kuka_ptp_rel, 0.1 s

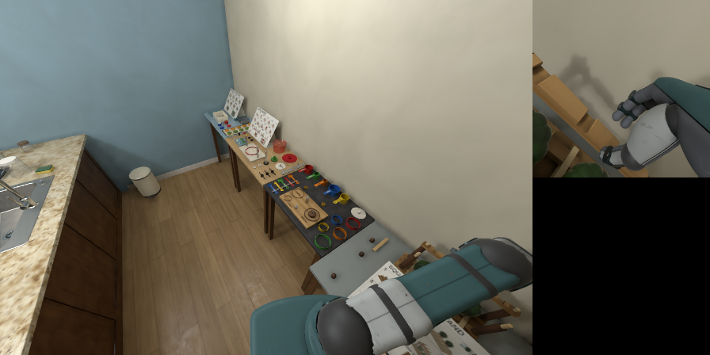R joints 76 69 63 10 -17, 237 -713 232, -16 -8 -98, 45 -89 0, 37, tips 15 21 124, 24 73 125, 6 73 125. Torso joints 936. Base. Camera 23 166 1033, 73 -6 -68, -8 -100 0

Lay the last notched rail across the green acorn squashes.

PTP_REL {A1 -0.08, A2 -0.27, A3 -0.28, A4 0.93, A5 -2.40}
GRIP(37.3)
